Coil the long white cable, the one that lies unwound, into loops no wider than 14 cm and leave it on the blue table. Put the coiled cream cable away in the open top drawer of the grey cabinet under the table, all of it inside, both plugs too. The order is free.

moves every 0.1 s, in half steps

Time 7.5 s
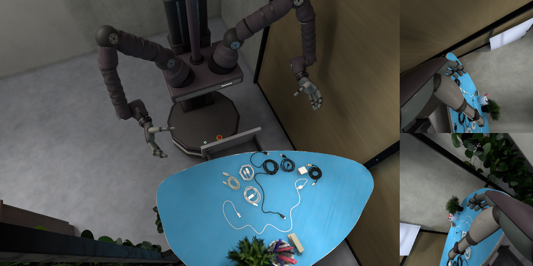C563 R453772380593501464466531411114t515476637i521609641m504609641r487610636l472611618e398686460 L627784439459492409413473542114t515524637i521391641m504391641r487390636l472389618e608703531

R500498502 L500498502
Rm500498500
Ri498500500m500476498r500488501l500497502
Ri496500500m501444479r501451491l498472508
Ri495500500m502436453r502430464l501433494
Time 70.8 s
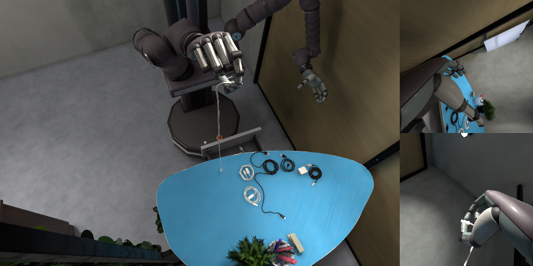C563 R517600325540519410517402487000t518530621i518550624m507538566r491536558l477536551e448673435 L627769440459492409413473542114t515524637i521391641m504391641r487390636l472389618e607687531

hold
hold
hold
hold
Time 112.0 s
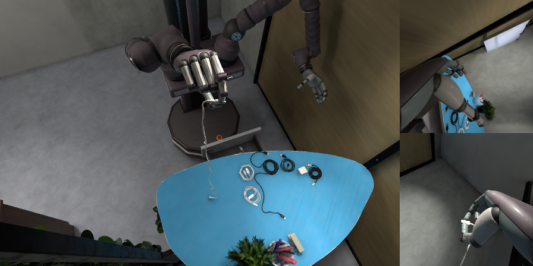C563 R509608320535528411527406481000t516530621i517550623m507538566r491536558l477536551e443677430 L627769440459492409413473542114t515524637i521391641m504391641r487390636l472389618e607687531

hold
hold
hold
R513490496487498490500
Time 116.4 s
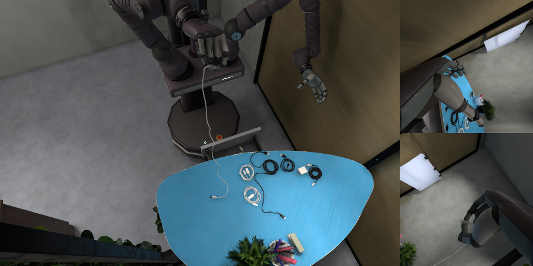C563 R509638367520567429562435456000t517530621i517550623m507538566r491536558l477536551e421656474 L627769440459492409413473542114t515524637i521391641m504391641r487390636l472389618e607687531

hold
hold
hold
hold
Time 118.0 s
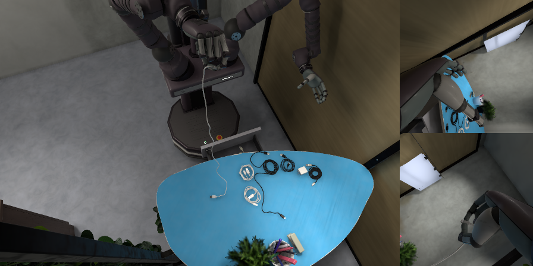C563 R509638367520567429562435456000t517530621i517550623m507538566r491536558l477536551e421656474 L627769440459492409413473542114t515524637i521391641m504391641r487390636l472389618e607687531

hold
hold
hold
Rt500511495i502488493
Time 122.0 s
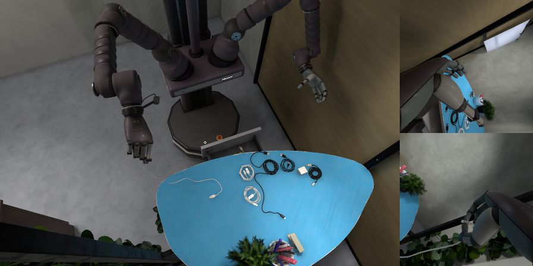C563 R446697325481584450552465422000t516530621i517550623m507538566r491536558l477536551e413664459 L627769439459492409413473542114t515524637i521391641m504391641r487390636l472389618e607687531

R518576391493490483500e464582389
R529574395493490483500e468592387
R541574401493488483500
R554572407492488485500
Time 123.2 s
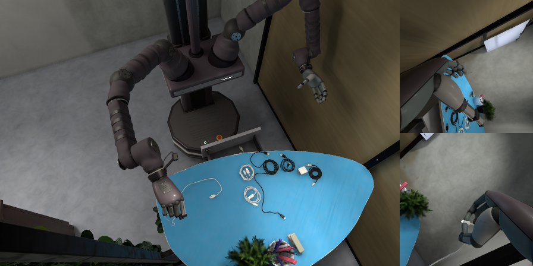C563 R473729288507582444562452438000t516530621i517550623m507538566r491536558l477536551e414706416 L627769439459492409413473541114t515524637i521391641m504391641r487390636l472389618e607687531

R512508498
hold
hold
hold
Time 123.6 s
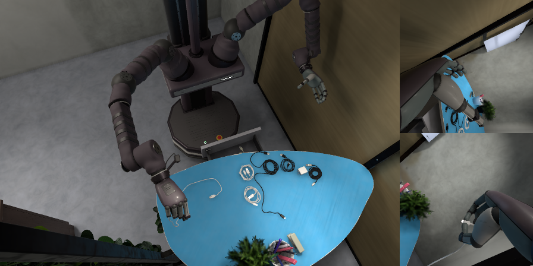C563 R475730287507582443563452439000t516530621i517550623m507538566r491536558l477536551e415707415 L627769440459492409413473542114t515524637i521391641m504391641r487390636l472389618e607687531

hold
hold
hold
hold
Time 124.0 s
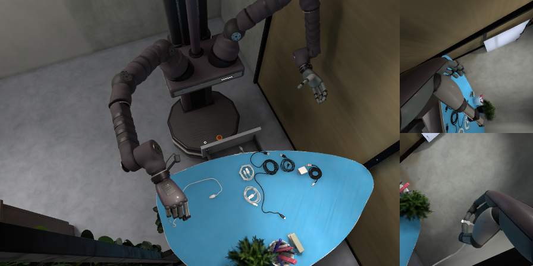C563 R475730287507582443563452439000t516530621i517550623m507538566r491536558l477536551e415707415 L627769440459492409413473542114t515524637i521391641m504391641r487390636l472389618e607687531

hold
hold
Rt501510496i502488492
R502500502500498500500
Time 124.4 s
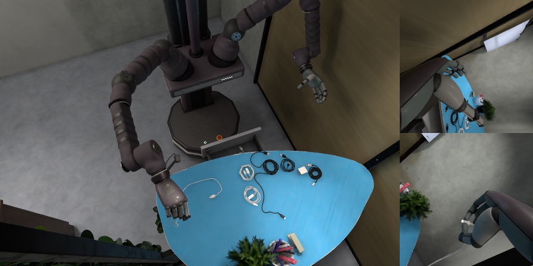C563 R475730287507582443563452439000t516530621i517550623m507538566r491536558l477536551e415707415 L627769440459492409413473542114t515524637i521391641m504391641r487390636l472389618e607687531

R516508499502490500500
R537520498506478503500e531556469
R566534505505466509500
R588542521503454517500
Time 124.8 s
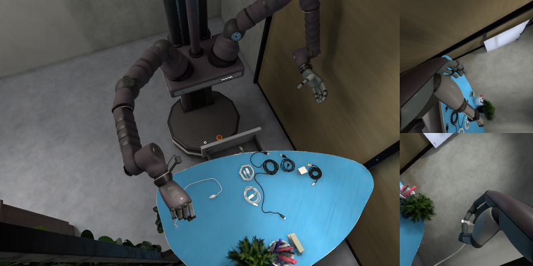C563 R481733287511583446570455445000t516530621i517550623m507538566r491536558l477536551e418713412 L627769440459492409413473541114t515524637i521391641m504391641r487390636l472389618e607687531

R600546545502446523500e553552472
R602544569500442526500e538538480
R590544592499436532500
R576542606498432536500
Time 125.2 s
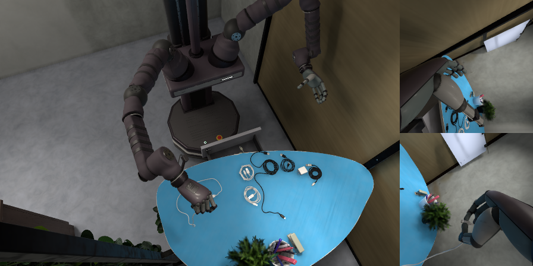C563 R497741296515585450589466469000t516530621i517550623m507538566r491536558l477536551e424720408 L627769439459492409413473542114t515524637i521391641m504391641r487390636l472389618e607687531

R556540615497426540500
R539538620497424542500
R516538622497422544500
R498538621495420544500
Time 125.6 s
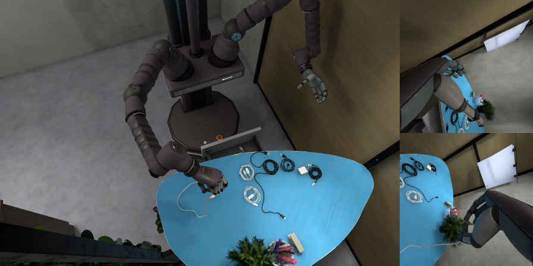C563 R505748315515588455599488509000t516530621i517550623m507538566r491536558l477536551e424719408 L627769440459492409413473542114t515524637i521391641m504391641r487390636l472389618e607687531

R481538616495420544500
R468536610495420544500
R451536603495420544500
R439536597495420544500
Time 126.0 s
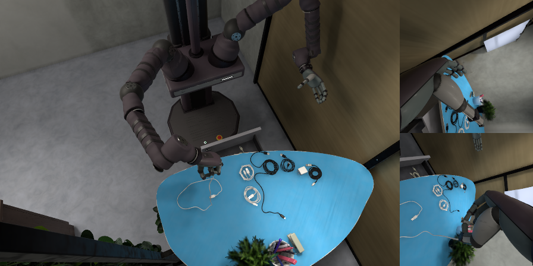C563 R502754333513589457585513551000t516530621i517550623m507538566r491536558l477536551e420716410 L627769440459492409413473542114t515524637i521391641m504391641r487390636l472389618e607687531

R427536589495420544500
R416536579495422544500
R405538570495422546500
R395538558495422546500
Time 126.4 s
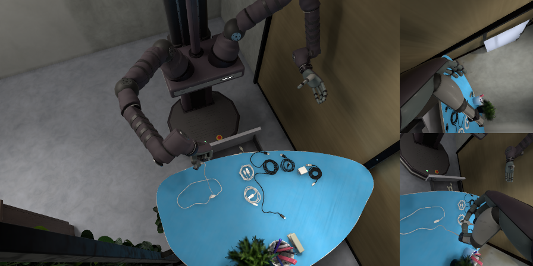C563 R490760346510590458550532581000t516530621i517550623m507538566r491536558l477536551e416713413 L627769440459492409413473542114t515524637i521391641m504391641r487390636l472389618e607687531

R388540542496422546500
R380540527496422546500
R375540508496422546500
R374542491495422546500
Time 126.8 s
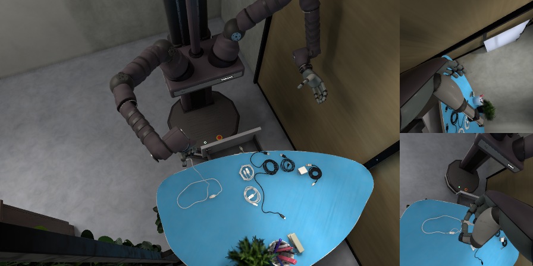C563 R472766351506591459502541591000t516530621i517550623m507538566r491536558l477536551e412709416 L627769440459492409413473542114t515524637i521391641m504391641r487390636l472389618e607687531

R377542472495422546500
R380542454493422545500
R389542437491420545500
R401542423491420545500
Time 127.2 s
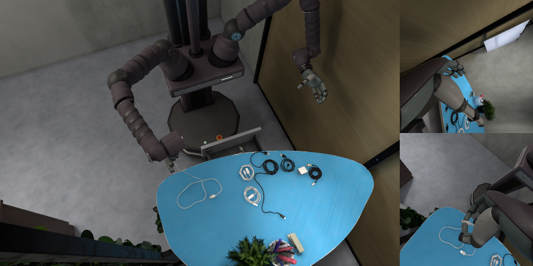C563 R453773345503590457454539579000t516530621i517550623m507538566r491536558l477536551e411706417 L627769439459492409413473542114t515524637i521391641m504391641r487390636l472389618e607687531

R418542409489420543500
R435542400489420543500
R452540395489418543500
R469538396489418541500
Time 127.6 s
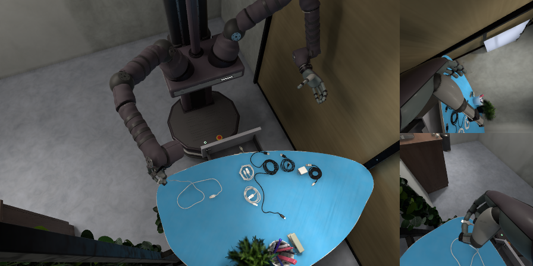C563 R442781330502589454417527548000t516530621i517550623m507538566r491536558l477536551e413708416 L627769439459492409413473541114t515524637i521391641m504391641r487390636l472389618e607687531

R487534394487418540500
R501534397487418540500
R516534401487418540500
R529534408489418541500
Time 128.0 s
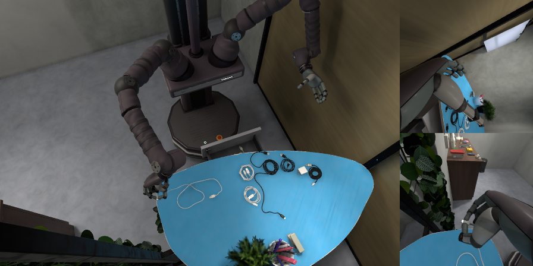C563 R442786313505587451400508504000t516530621i517550623m507538566r491536558l477536551e418711413 L627769439459492409413473541114t515524637i521391641m504391641r487390636l472389618e607687531

R542534416490418539500
R553532424490418539500
R562532433490418539500
R570530443490416539500e518526487
